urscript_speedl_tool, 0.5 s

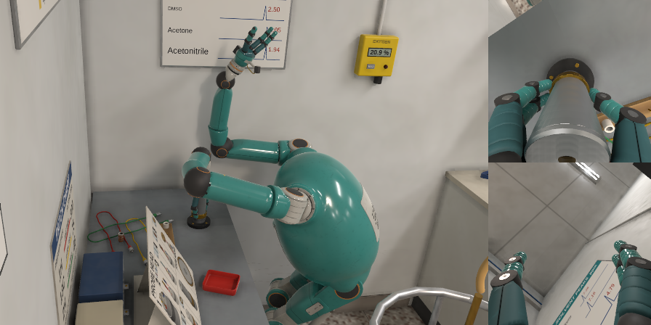R 92 316 1804, 53 -84 -13, 49 17 86, 126, tips 0 -75 146, 12 74 147, -12 74 147. L -100 995 1683, 1 100 2, -28 2 -96, 51, tips 0 35 145, 12 -33 146, -12 -33 146. Base. Camera 1872, 3 42 91, 100 -8 0

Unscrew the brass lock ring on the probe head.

speedl(in_tool([0.000, 0.000, 0.000, 0.00, 0.00, 0.00]), a=5) # right
rq_move(0) # right
set_thumb([0.000, 0.000, 0.000]) # right
set_index([0.000, 0.000, 0.000]) # right
set_middle([0.000, 0.000, 0.000]) # right
speedl(in_tool([0.000, -0.001, 0.000, 0.00, 0.00, 0.32]), a=5) # left
rq_move(141) # left
set_thumb([0.000, 0.040, 0.008]) # left
set_index([0.000, -0.032, 0.006]) # left
set_middle([0.000, -0.030, 0.006]) # left
set_base([0.000, 0.000, 0.000])
